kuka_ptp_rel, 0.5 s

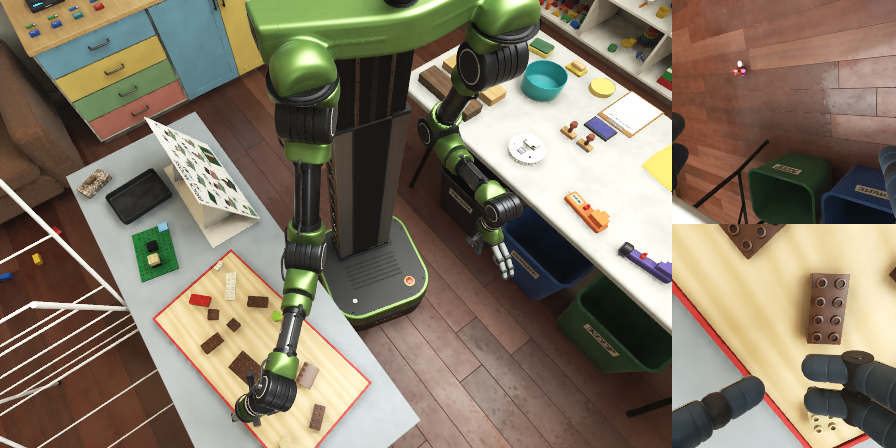R joints 30 23 74 -37 -78 -115, 532 -556 868, -1 -2 -100, 4 100 -2, 22, tips 0 -20 129, 12 19 130, -12 19 131. L joints 3 -24 126 0 -109 0, 370 235 873, 55 3 -84, -83 -4 -55, 126, tips 0 75 145, 12 -74 147, -12 -73 147. Torso joints 680. Base. Camera 709 -360 2107, -46 13 -88, 34 94 -3

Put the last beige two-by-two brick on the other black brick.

R: PTP_REL {A1 -5.11, A2 9.02, A3 -18.00, A4 -1.28, A5 8.11, A6 4.35}
R: GRIP(22.3)
L: PTP_REL {A1 0.00, A2 -0.14, A3 0.13, A4 0.00, A5 0.05, A6 0.00}
